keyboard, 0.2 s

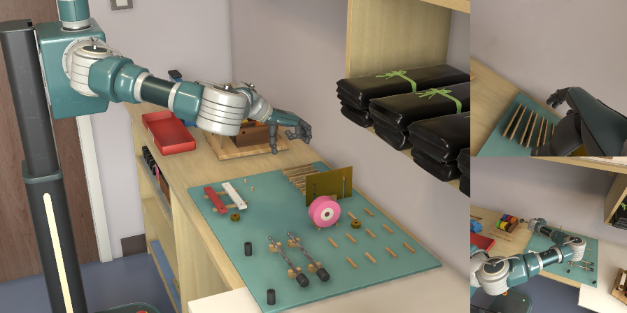R 128 711 1581, 20 98 6, 93 -21 29, 83, tips 15 -2 124, 24 95 125, 6 96 125, -10 40 66, -22 39 60. Base. Camera 833, -2 43 90, 100 4 0

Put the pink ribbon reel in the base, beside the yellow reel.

> d11 s45 q1 x1
